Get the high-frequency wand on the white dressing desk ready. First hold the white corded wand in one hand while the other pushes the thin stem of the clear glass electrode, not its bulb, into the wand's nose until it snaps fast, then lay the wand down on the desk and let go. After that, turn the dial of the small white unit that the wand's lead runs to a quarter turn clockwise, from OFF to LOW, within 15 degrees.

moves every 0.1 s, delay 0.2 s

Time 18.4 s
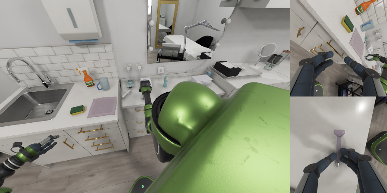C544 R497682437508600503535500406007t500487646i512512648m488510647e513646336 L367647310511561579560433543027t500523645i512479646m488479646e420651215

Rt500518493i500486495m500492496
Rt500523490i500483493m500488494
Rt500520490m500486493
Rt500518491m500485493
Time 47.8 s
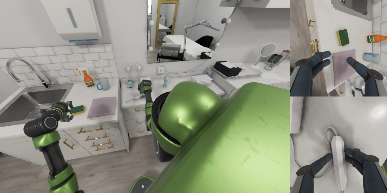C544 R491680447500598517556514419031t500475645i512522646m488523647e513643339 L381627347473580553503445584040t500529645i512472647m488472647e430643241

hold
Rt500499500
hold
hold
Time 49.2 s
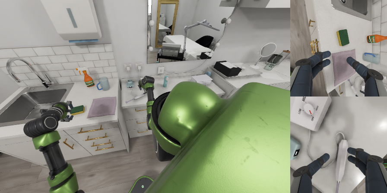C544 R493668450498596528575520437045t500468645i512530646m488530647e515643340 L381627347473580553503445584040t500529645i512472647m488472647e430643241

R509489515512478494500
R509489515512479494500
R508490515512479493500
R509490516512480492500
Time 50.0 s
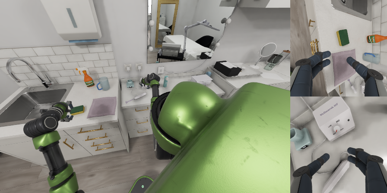C544 R498663462493586550597517483045t500468645i512530646m488530647e520638346 L381627347473580553503445584040t500529645i512472647m488472647e430643241

R509490515513481490500
R508490516513482489500
R508494515513482489500
R506499515513483488500
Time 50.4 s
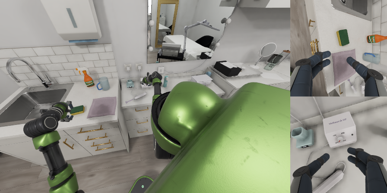C544 R501659467490579561600507507045t500468645i512530646m488530647e522635349 L381627347473580553503445584040t500529645i512472647m488472647e430643241

R503505513512483488500
R501511512511485488500
R499512509510487490500
R499511506508491492500
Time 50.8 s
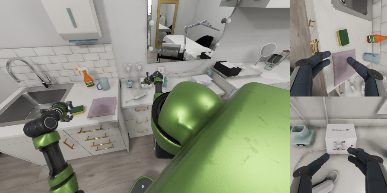C544 R502660473487571569596492526045t500468645i512530646m488530647e524631352 L381627347473580553503445584040t500529645i512472647m488472647e430643241

R499506504505494495500
hold
hold
hold
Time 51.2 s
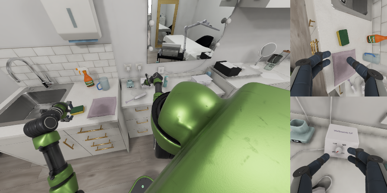C544 R502663476486566574592481535045t500468645i512530646m488530647e524629354 L381627347473580553503445584040t500529645i512472647m488472647e430643241

hold
R500501501
R499505505
R498508509
R498511511499500500500
R498509510
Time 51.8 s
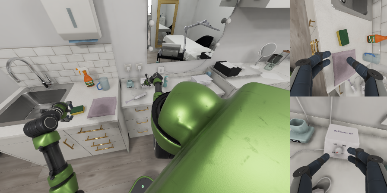C544 R502664477486566574592481535045t500468645i512530646m488530647e524628355 L381627347473580553503445584040t500529645i512472647m488472647e430643241

R498507508
R499505505
R499503503
R500501502
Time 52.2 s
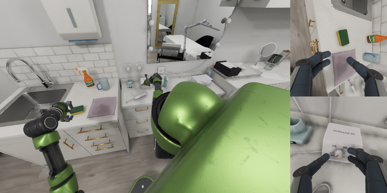C544 R501668480486567573592481535045t500468645i512530646m488530647e523623359 L381627347473580553503445584040t500529645i512472647m488472647e430643241

hold
hold
hold
hold
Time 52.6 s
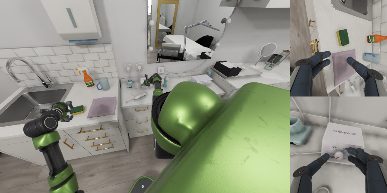C544 R501669482486567573592481535045t500468645i512530646m488530647e523620361 L381627347473580553503445584040t500529645i512472647m488472647e430643241

hold
hold
R500497498
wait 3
Rt500504500i500496500m500496500
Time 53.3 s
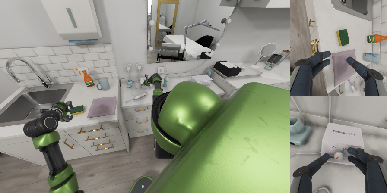C544 R501669482486567573592481535045t500468645i512530646m488530647e523620361 L381627347473580553503445584040t500529645i512472647m488472647e430643241

Rt500505500i500495500m500495500
Rt500505500m500495500
Rt500505500i500495500m500495500
Rt500505500i500495500m500495500
Rt500505500m500495500
Rt500505500i500495500m500495500
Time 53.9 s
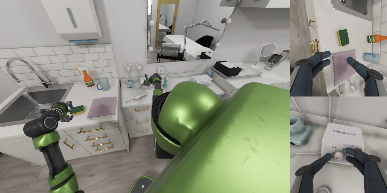C544 R501669482486567573592481535034t500474645i512525646m488525647e523620361 L381627347473580553503445584040t500529645i512472647m488472647e430643241

Rt500505500i500495500m500495500
Rt500505500m500495500
Rt500505500i500495500m500495500
Rt500500499i500495500m500495500
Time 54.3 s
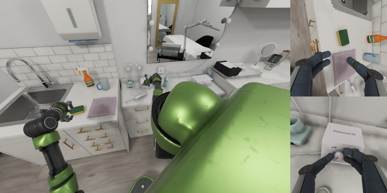C544 R501669482486567573592481535022t500480645i512519646m488519647e523620361 L381627347473580553503445584040t500529645i512472647m488472647e430643241

Rt500499500m500500499
Ri500495500m500500499
Ri500495500
Rt500504499i500498499m500497499
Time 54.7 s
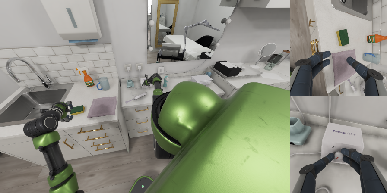C544 R501669482486567573592481535017t500481646i512514647m488517647e523620361 L381627347473580553503445584040t500529645i512472647m488472647e430643241

Rt500511496i500494497m500492498
R500499498500501501500
R500498498499505505500t500511496i500492497m500491497
R500498498498511512500t500512495i500491496m500489496
R501499498497519520500t500512495m500488496
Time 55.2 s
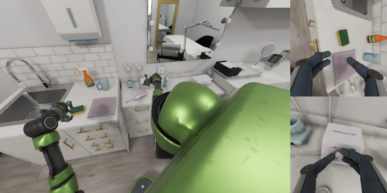C544 R501669482486567573592481535013t500483645i512512646m488515646e523620361 L381627347473580553503445584040t500529645i512472647m488472647e430643241

R501499498495525528500t500512495i500492497m500487495
R501499498494529532500t500514494i500492497m500485494
R500499498494531535500t500516493i500491496m500484493
R500500498494532536500t500518492i500490496m500482493
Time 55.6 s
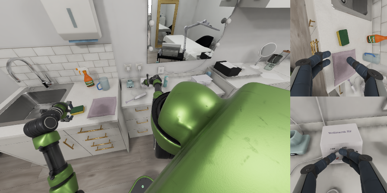C544 R501669482486567573599504515010t500485644i512509645m488515646e524624358 L381627347473580553503445584040t500529645i512472647m488472647e430643241

R499500497494532536500t500517492
R499500497494532536500
R499500498494532536500m500482492
R499500498494532536500
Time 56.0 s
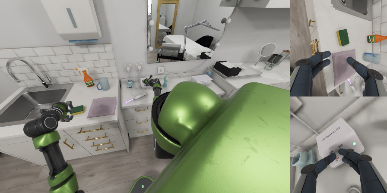C544 R501668482486567573589541479008t500486644i512508645m488515646e523632352 L381627347473580553503445584040t500529645i512472647m488472647e430643241

R499500497494531535500
R498500498495527530500
R498499498496522524500
R498499498498514515500
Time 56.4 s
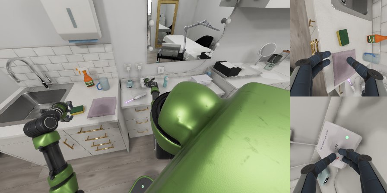C544 R501669482486567573554567449008t500486644i512508645m488515646e521638346 L381627347473580553503445584040t500529645i512472647m488472647e430643241

R497499498499507508500
hold
hold
hold
